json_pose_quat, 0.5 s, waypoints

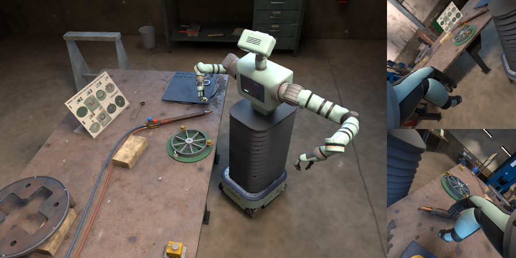R 160 -404 108, -2 15 -99, 81 58 7, 40, tips 12 13 104, 20 66 105, 5 65 105. L 298 519 243, 0 0 -100, -64 77 0, 19, tips 13 -24 104, 18 -56 106, 3 -55 105. Base. Camera 1231 957 1361, -43 -61 -67, -78 63 -7
{"right": {"position": [0.160, -0.404, 0.108], "rotation": [0.043, -0.456, -0.887, -0.063], "gripper": 0.040, "thumb": [0.012, 0.013, 0.104], "index": [0.020, 0.066, 0.105], "middle": [0.005, 0.065, 0.105]}, "left": {"position": [0.298, 0.519, 0.243], "rotation": [0.000, -0.342, 0.940, 0.002], "gripper": 0.019, "thumb": [0.013, -0.024, 0.104], "index": [0.018, -0.056, 0.106], "middle": [0.003, -0.055, 0.105]}, "base": [0.000, 0.000, 0.000]}

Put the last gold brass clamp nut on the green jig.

{"right": {"position": [0.105, -0.450, 0.132], "rotation": [0.000, -0.453, -0.891, -0.001], "thumb": [0.012, 0.013, 0.105], "middle": [0.005, 0.065, 0.104]}, "left": {"position": [0.299, 0.519, 0.243], "rotation": [-0.003, -0.338, 0.941, 0.002], "middle": [0.004, -0.055, 0.105]}}
